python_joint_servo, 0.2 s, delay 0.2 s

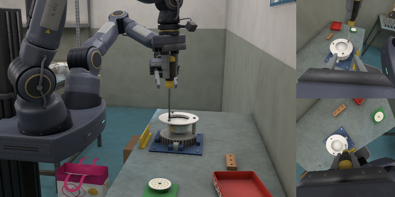R joints -43 30 -13 90 -14 71 68, 433 -25 249, 4 -2 -100, -52 -86 0, 29. L joints 74 45 79 122 -17 35 -69, 404 130 183, 22 -79 -57, -96 -27 0, 52. Torso joints 505. Base. Camera 543 -1013 415, -17 95 -24, 98 18 0
right.servo_j([-0.755, 0.519, -0.228, 1.575, -0.240, 1.232, 1.184])
right.gripper.move(0.029)
left.servo_j([1.289, 0.780, 1.381, 2.126, -0.290, 0.617, -1.201])
left.gripper.move(0.052)
torso.move(0.505)
base.move(0.000, 0.000, 0.000)

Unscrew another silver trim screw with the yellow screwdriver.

right.servo_j([-0.898, 0.566, -0.443, 1.549, -0.119, 1.258, 2.080])
right.gripper.move(0.000)
